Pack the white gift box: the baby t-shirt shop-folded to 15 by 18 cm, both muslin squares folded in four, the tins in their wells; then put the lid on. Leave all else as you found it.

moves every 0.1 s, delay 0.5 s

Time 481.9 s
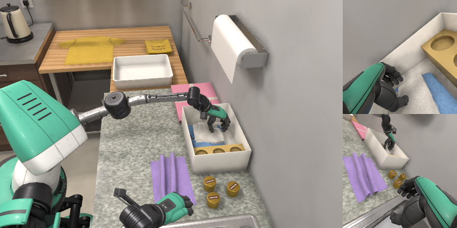C540 R504692358511598519571479567049t515514624i521579625m504579625r487580621l472582609e424684281 L556708473509600501401509487036t515479624i521427625m504428626r488427622l473426609e445680478

L501494500500500499500
L500496499
hold
hold
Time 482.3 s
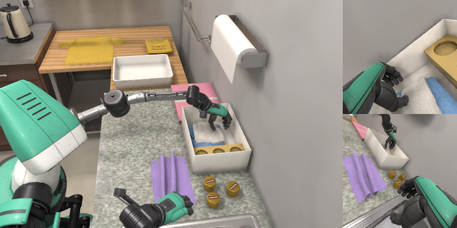C540 R504692358511598519571479567049t515514624i521579625m504579625r487580621l472582609e424684281 L557705473514599502402514487036t515479624i521427625m504428626r488427622l473425609e444678479

hold
L499494500
L497487500
L494479499500500501500
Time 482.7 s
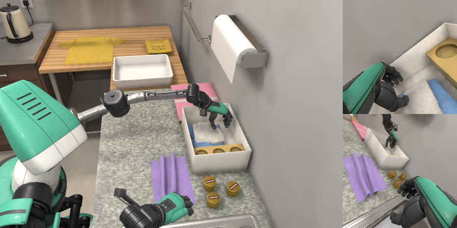C540 R504692358511598519571479567049t515514624i521579625m504579625r487580621l472582609e424684281 L558702473515599502402515487036t515479624i521427625m504428626r488427622l473425609e444677478

L491474498
L486471497500501502500
L481472497500501503500
L478474495500502502500
L476478493500503502500
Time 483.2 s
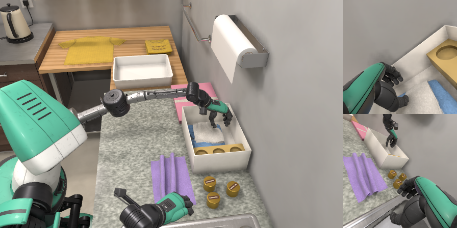C540 R504692358511598518571479567049t515514624i521579625m504579625r487580621l472582609e424684281 L557700473515599502402515487036t515479624i521427625m504428626r488427622l473425609e444676478

L474484492499503503500e485487519
L472488491499503503500
L471491490500504502500
L472494489500504502500
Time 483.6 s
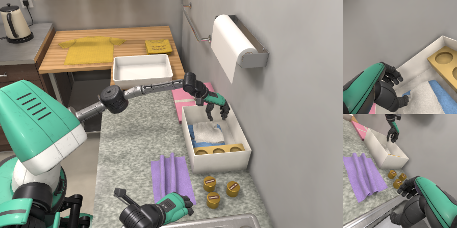C540 R504692358511598519571479567049t515514624i521579625m504579625r487580621l472582609e424684281 L551688472512599502402512488036t515479624i521427625m504428626r488427622l473425609e442671478

L478497491499503502500
L484498494499502502500
L492499497
L497500499500501501500
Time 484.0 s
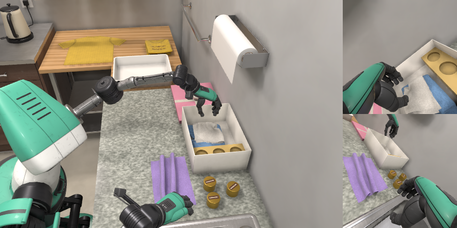C540 R504692358511598519571479567049t515514624i521579625m504579625r487580621l472582609e424684281 L540681468510600501401510492036t515479624i521427625m504428626r488427622l473425609e435665487

L500500500
L500500500
hold
Lt499507501i500491500m500496500
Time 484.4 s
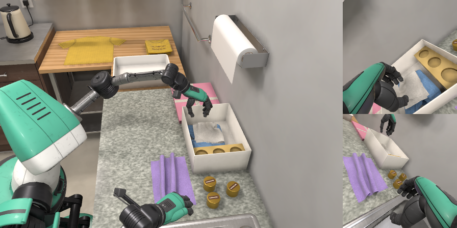C540 R504692358511598519571479567049t515514624i521579625m504579625r487580621l472582609e424684281 L531679464508600500400508496036t515479624i521427625m504428626r488427622l473425609e430665495

Lt499525500i500471497m500482499r500490500l499496500
Lt500544492i500456489m500463494r500474498l498484497
Lt500547484i500458486m500455488r500455489l497468490
Lt499534482i500470484m500462485r500457486l497459479
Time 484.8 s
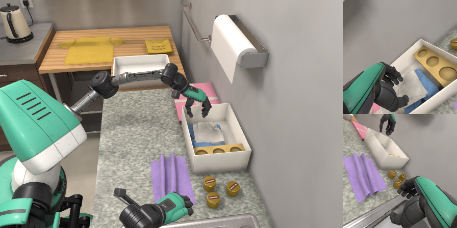C540 R504692358511598519571479567049t515514624i521579625m504579625r487580621l472582609e424684281 L530679464507600500400507497036t515479624i521427625m504428626r488427622l473425609e430665495

Lt500517487r500472487l498467477
Lm500489493r500487492l500482483
Lr500493495
Ri500501500 Lm500498498l501498497
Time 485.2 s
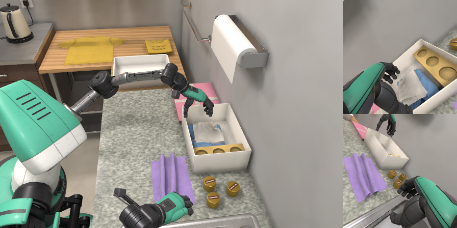C540 R504692358511598519571479567049t515514624i521579625m504579625r487580621l472582609e424684281 L530679464507600500400507497096t515511623i521392620m504401623r488409621l471415608e430665495

Rt500494501i500509500m500504500r500501500 Ll500499499
Rt499477499i500526495m500518498r500509500l500504499
Rt500461491i500538489m500530494r500527496l500513497
Rt499459484i500536486m500538488r500538490l499526490
